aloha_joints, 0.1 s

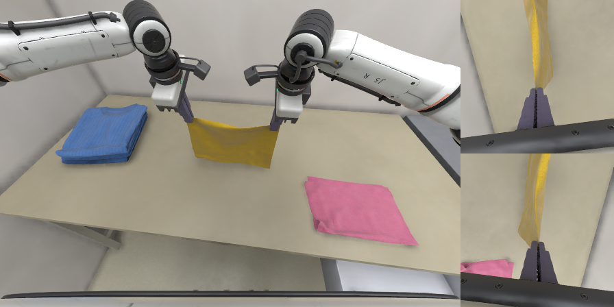R joints 86 31 -76 100 -110 97 -18, 536 -132 1039, 32 -4 -95, 94 -12 32, 3. L joints 101 32 -94 93 84 -80 -35, 567 129 1045, 32 -3 -95, -94 11 -32, 2. Torso joints 409. Base. Head 0 50. Camera 147 0 1373, 64 0 -77, 0 -100 0
[1.757, 0.558, -1.646, 1.616, 1.461, -1.398, -0.614, 0.02, 1.505, 0.547, -1.326, 1.741, -1.912, 1.692, -0.318, 0.02, 0.409, 0.000, 0.000, 0.000, 0.001, 0.873]

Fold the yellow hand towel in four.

[1.743, 0.487, -1.642, 1.604, 1.415, -1.380, -0.548, 0.00, 1.493, 0.637, -1.325, 1.785, -1.934, 1.664, -0.363, 0.04, 0.409, 0.000, 0.000, 0.000, 0.001, 0.873]
